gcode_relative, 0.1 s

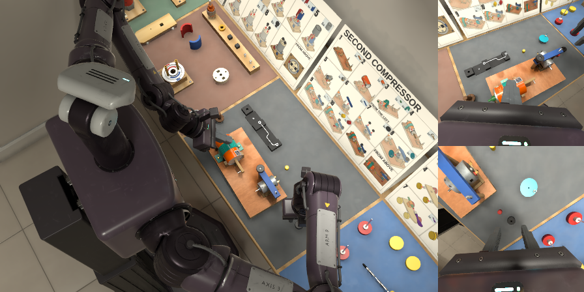R 405 -199 84, 1 0 -100, 87 -50 0, 44. L 341 103 121, 56 -31 -77, -49 -87 0, 0. Base. Camera 99 -461 1516, 14 37 -92, 87 -49 -7

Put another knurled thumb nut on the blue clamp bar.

T1 G91 G1 X0.9 Y-0.4 Z-7.0
